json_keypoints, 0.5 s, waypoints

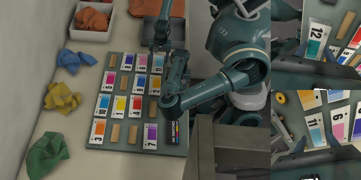R 349 -196 66, -1 0 -100, 100 -8 -1, 66. L 274 42 92, 1 1 -100, 100 -6 1, 57. Base. Camera 439 1241 1334, 1 -69 -72, -100 -4 2
{"right": {"points": [350.0, -196.0, 185.9, 306.1, -192.2, 66.3, 391.8, -199.3, 65.5]}, "left": {"points": [272.2, 40.9, 212.0, 312.0, 39.4, 92.4, 235.1, 44.1, 91.6]}, "base": [0.0, 0.0, 0.000]}

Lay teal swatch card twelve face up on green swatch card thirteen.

{"right": {"points": [350.0, -196.1, 185.9, 306.0, -192.3, 66.3, 391.8, -199.3, 65.5]}, "left": {"points": [273.5, 40.2, 209.7, 310.3, 39.0, 90.0, 238.4, 43.6, 89.5]}, "base": [-0.2, 0.0, 0.000]}
